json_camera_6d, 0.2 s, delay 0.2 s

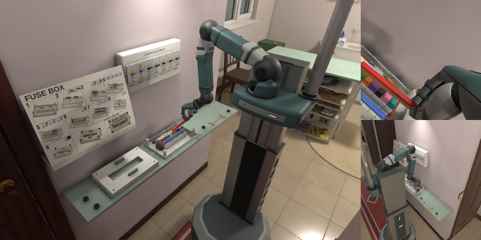R 37 -10 1462, -8 78 62, -75 -46 48, 5, tips 15 35 124, 21 55 125, 4 55 125. Base. Camera 936, 3 -83 -56
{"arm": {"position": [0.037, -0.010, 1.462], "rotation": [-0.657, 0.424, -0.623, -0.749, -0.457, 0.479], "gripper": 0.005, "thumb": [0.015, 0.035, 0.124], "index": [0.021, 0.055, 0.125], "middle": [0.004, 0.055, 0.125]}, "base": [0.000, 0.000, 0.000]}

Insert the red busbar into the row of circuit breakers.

{"arm": {"position": [0.035, -0.009, 1.461], "rotation": [-0.656, 0.424, -0.624, -0.750, -0.457, 0.479], "gripper": 0.000, "thumb": [0.016, 0.044, 0.121], "index": [0.021, 0.050, 0.123], "middle": [0.004, 0.053, 0.123]}, "base": [0.004, 0.000, 0.000]}
